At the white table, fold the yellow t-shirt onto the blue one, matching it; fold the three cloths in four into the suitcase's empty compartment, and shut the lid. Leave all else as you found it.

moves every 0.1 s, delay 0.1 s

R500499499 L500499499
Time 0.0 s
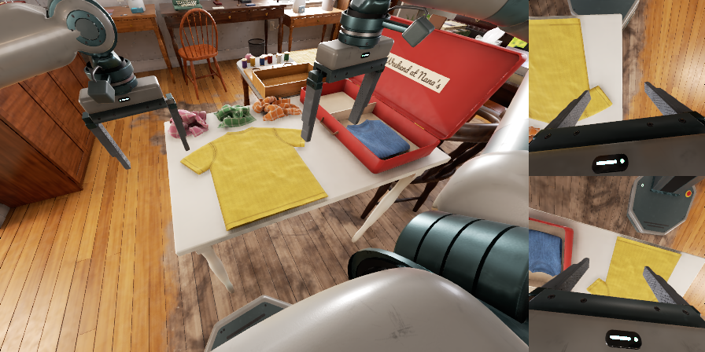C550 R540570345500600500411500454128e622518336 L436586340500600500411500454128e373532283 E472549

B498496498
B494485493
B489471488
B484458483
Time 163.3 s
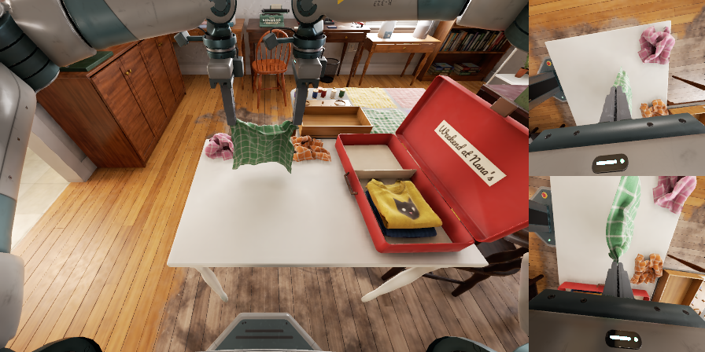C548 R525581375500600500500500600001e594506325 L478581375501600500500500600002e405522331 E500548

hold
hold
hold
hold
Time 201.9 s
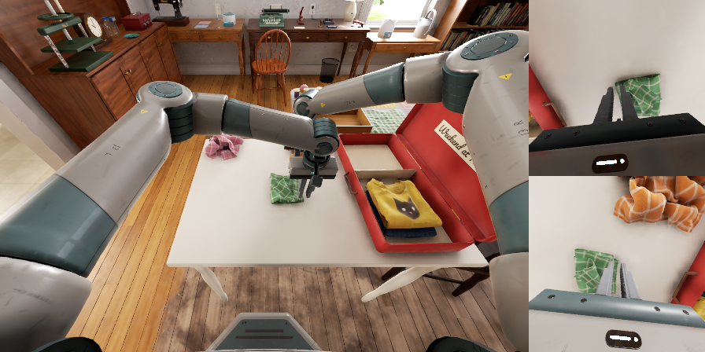C548 R534638376500599490600500500016e592532335 L535638352500599510400500500016e452553341 E500548

hold
hold
hold
hold
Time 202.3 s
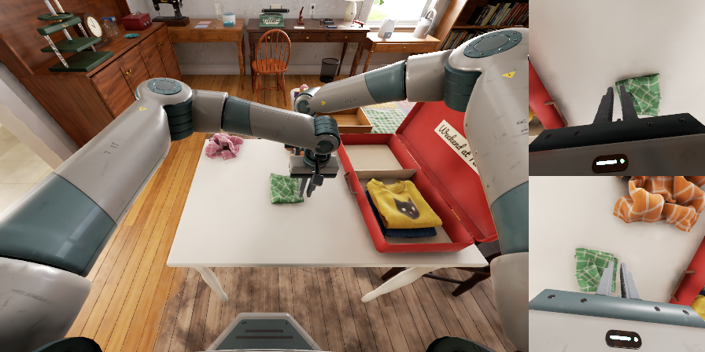C548 R534637376500599490600500500016e592531335 L535637352500599510400500500016e453551341 E500548

hold
R498499499 L498499499
hold
R497498499 L497499499
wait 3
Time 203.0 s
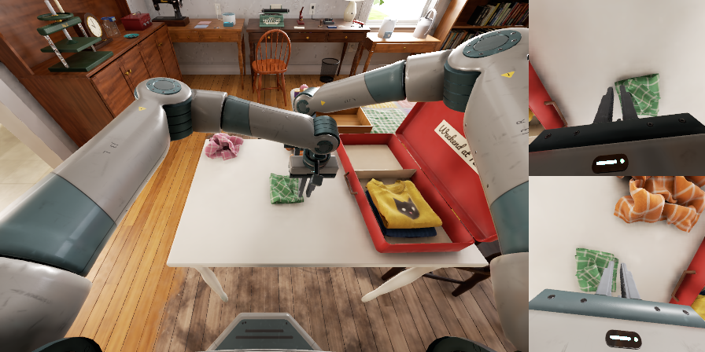C548 R533637376500599490600500500016e592531335 L535637352500599510400500500016e452551341 E500548

hold
R497498498501500500500 L497497496501500500500
R493497496501500500503 L493494493502500500504
R487496493502500500500 L487491488503500500500
R482495490503500500503 L482489484504500500503
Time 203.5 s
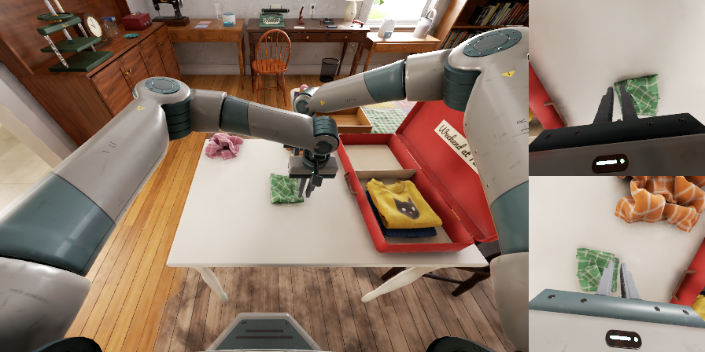C548 R532637376500600490600500500019e591531335 L534636351500599512400500500020e451550341 E500548

R477495486504500500500 L476488481505500500500
R473496484505500500500 L471489478506500500503
R471498481505500500500 L468490478506500500500
R471499479504500500503 L466491478505500500503e472489500
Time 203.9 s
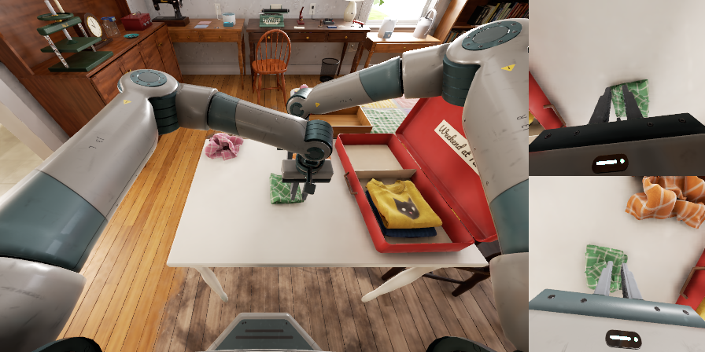C548 R525636372500600495600500500020e588527335 L527633345500598517400500500026e444546341 E500548

R472501479504500500500 L467493480505500500500e475488499
R475502480503500500500 L469495482504500500500
R479503483503500500500 L474497486503500500500
R484503487 L480497489502500500500
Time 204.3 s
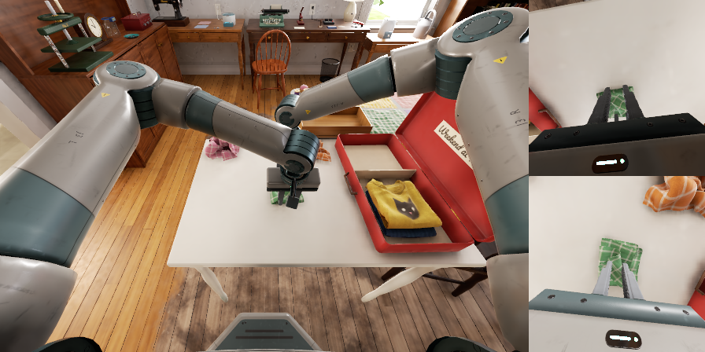C548 R517636366500600499600500500023e583525336 L517631339500597523400500500029e436543341 E500548

R490502491
L494499496
hold
hold
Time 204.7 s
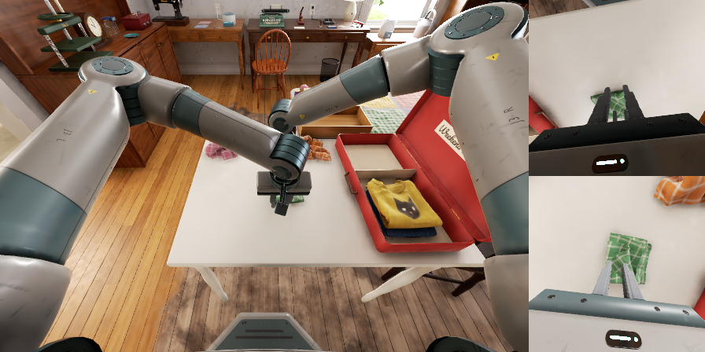C548 R514637364500600500600500500023e581525336 L513630337501597524400501500029e434542341 E500548

hold
R493496514497500498514 L494504513496500498509
R486494527495500496521 L490509527491500497515
R481498531494500495500 L487516538487500495500
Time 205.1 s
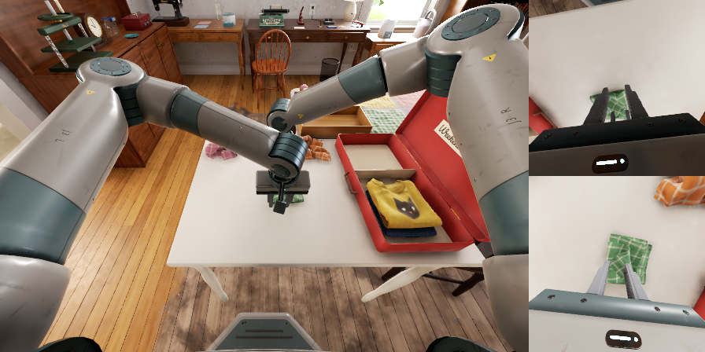C548 R513636366501600499600499500044e580525337 L512631339501597522400501500044e433542341 E500548

R481504525494500494500 L487520540486501494500
R487505515 L492517529490501495500
L496509516
hold
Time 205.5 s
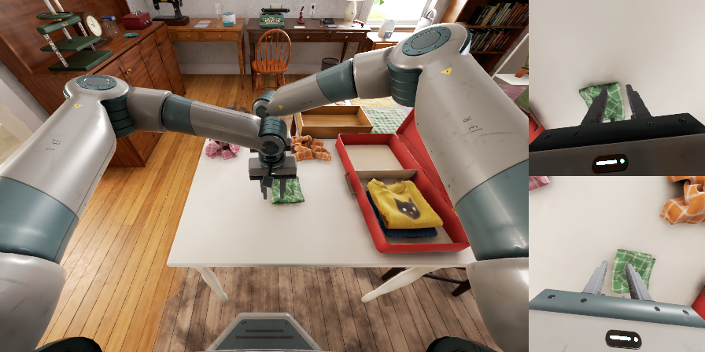C548 R508637373507599492600493500044e569531339 L509637350507599508400507500044e423550339 E500548

R500499499500500500500
hold
hold
hold
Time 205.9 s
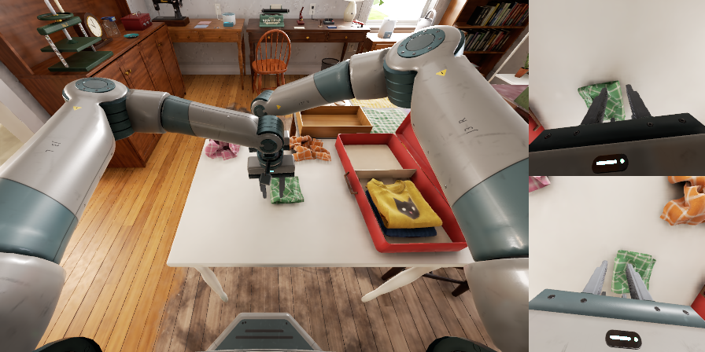C548 R508637374507599492600493500044e568532339 L509637351507599508400507501044e422550340 E500548

hold
L501499499
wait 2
R500506499 L501507499
R500514499 L500514499
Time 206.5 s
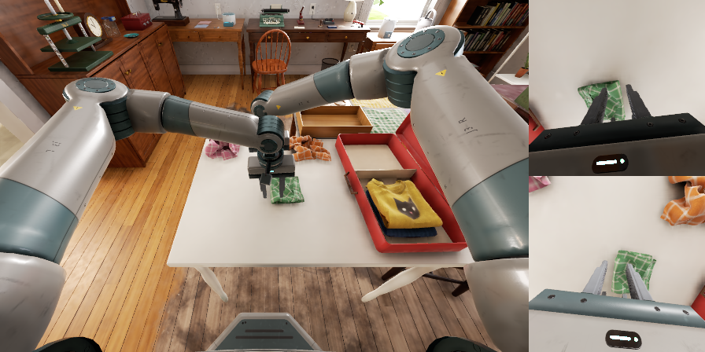C548 R508638374507599492600493500044e568532339 L509638351507599508400507500044e422551340 E500548

R500520498499500500500 L500520500501500500500e501513500
R500521499 L499521501e501512500
R500515499 L499516500
hold
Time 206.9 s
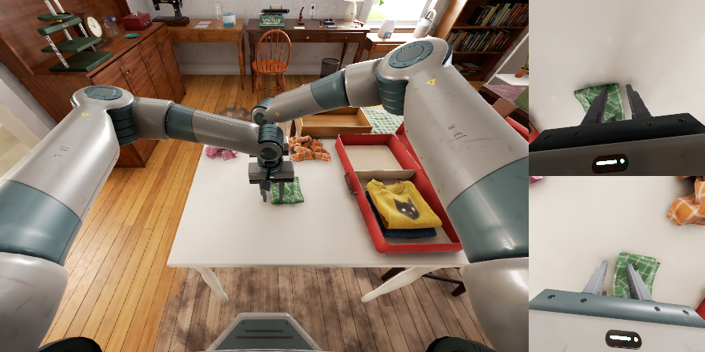C548 R507644373507599491600493500044e567536340 L509644352507599508400507501044e423554340 E500548

R501502499
hold
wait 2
R502500499 L502500499
R504500499500500499493 L504500499500500499493
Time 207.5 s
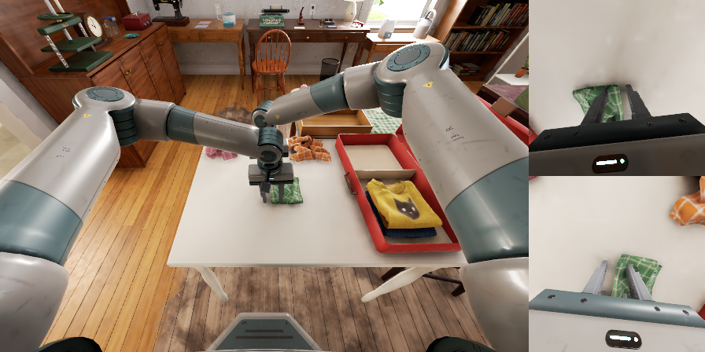C548 R508645373507599491600493500044e567537340 L509645352507599509400507501044e423555340 E500548

R506500499500500498500 L505500499500500498500
R506499499500500497492 L507500499500500497485
R507499499500500497500 L506499499500500497500
R506499499500500497493 L506499499501500497490
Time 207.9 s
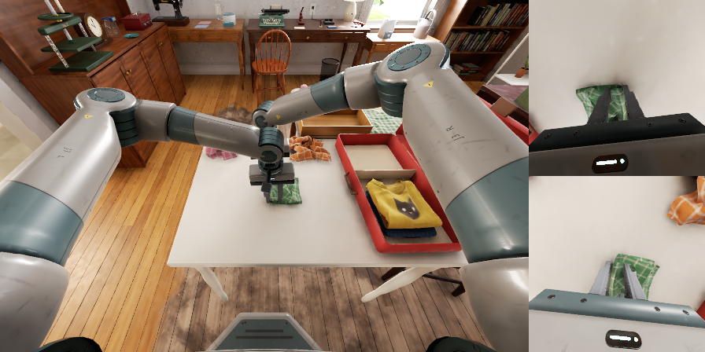C548 R509645373509599491600491500030e567537340 L510645352509599509400509501030e423555340 E500548

R507499499500500496500 L507499499501500496500
R506499499500500496491 L506499499500500496495
R506499499500499495500 L506499500500500495500
R505499499500499495496 L505499500500500495494
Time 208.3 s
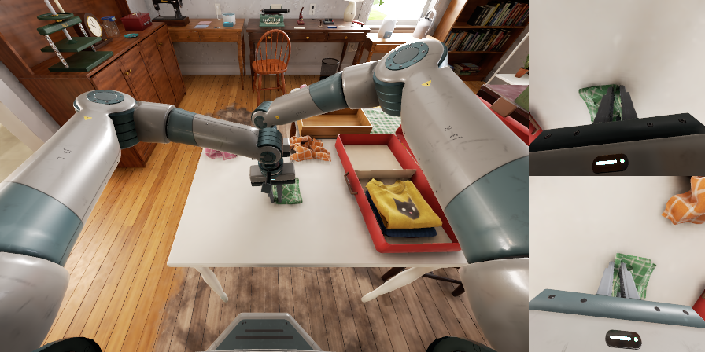C548 R511645373512599491599488500014e566536340 L512645352512599509401512501015e422556340 E500548

R505499499500499495500 L505499499500500495500
R504499499500500496500 L504499499500500495500
R503499499500500497500 L503499499
hold
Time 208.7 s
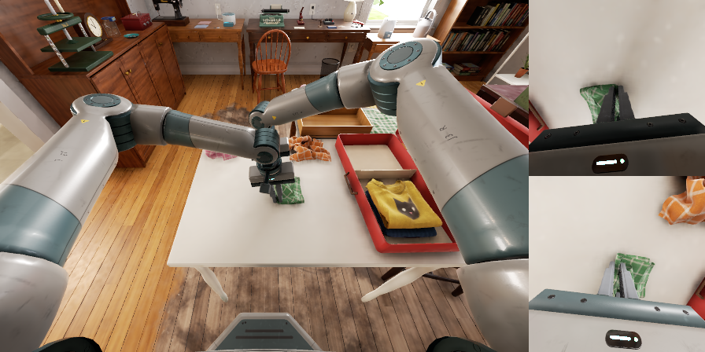C548 R512645373518598491598482501012e564536340 L513645352518598509402518501009e420558339 E500548

hold
R501499499500500499494 L501499499500500500495
R501499499500500500494
R500500499501500500495
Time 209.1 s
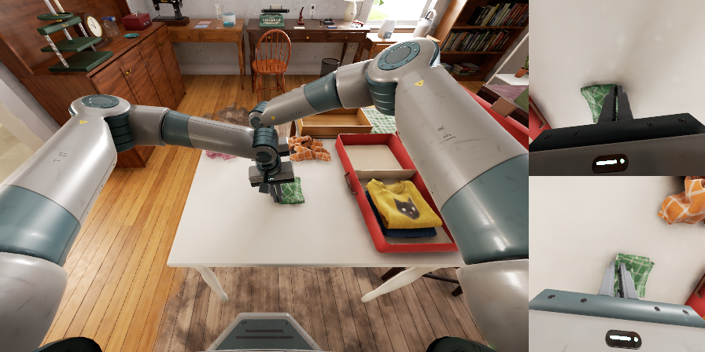C548 R513645373519598491598481501010e563536340 L514644352519598509402519501004e419558339 E500548

R500500500500500500495
R500500500500500500495
hold
hold
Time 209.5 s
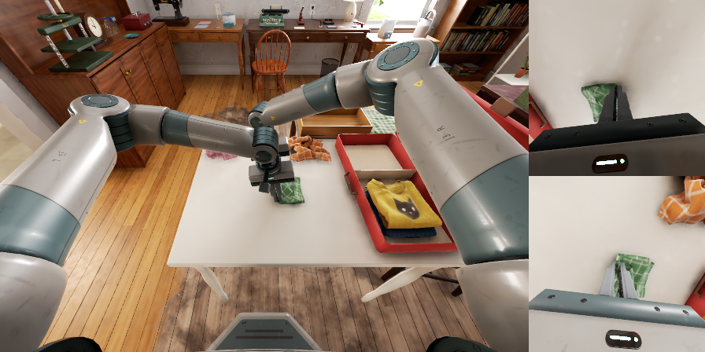C548 R512645374519598491598481501009e563536340 L514644352519598509402519501004e419558339 E500548

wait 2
R501495499500500501500 L500499498500500502500
R502491499500500502500e504494499 L500494498500500503500
R503483499500501504500 L501487498500500504500
R505478499500501505500 L502480498500500506500
R508471499500501506500 L505473499500499506490
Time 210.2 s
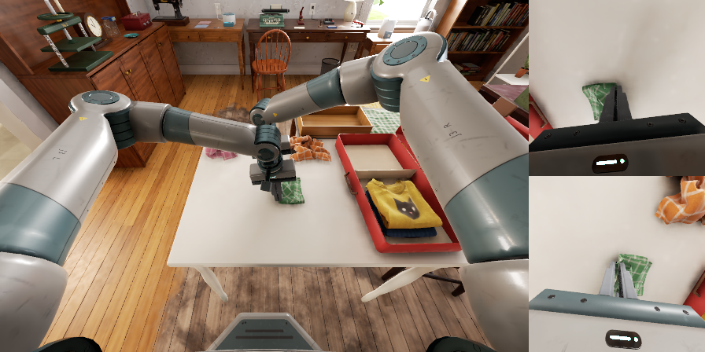C548 R513642373516598491599484500009e564534340 L514642352516598509401516501003e421556339 E500548

R511468499500501507500 L509468499500500507500
R514466498500500507500 L513466499500500507500e526472503
R516465499500500506500e532483492 L517466499500500506500e530472503
R518466499499500506500e530484492 L518465499500500506500
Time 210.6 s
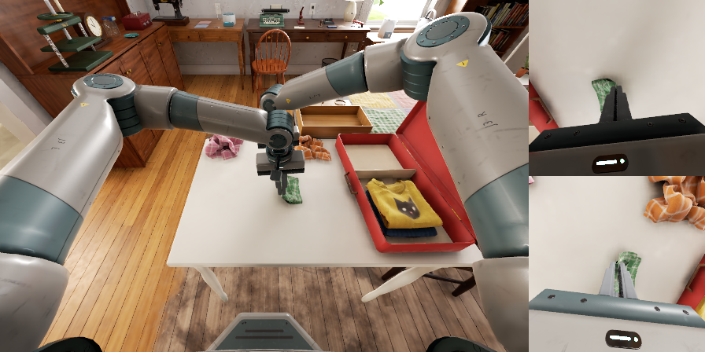C548 R517630373508599491600492500009e576526337 L517630352508599509400508500003e429546340 E500548

R518465499499501505500 L518464499501501505500
R517466499499504504500 L515466499501503504500
R517466501500506503500 L513466500501506503500
R516465502500509503500 L511465502501508503500
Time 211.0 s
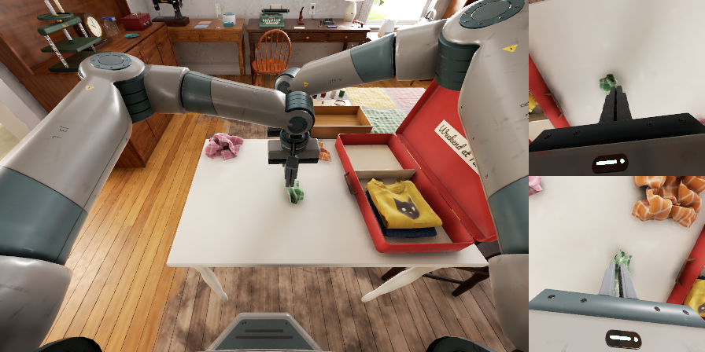C548 R522622373504599491600496498009e582522335 L522622352504599510400504502003e435540341 E500548

R515465503500509502500 L509465504501509502500
R514467504499509502500 L507468505501509502500
R512470504499508502500 L506471505500509502500
R510476504500507501500 L504476504500507501500
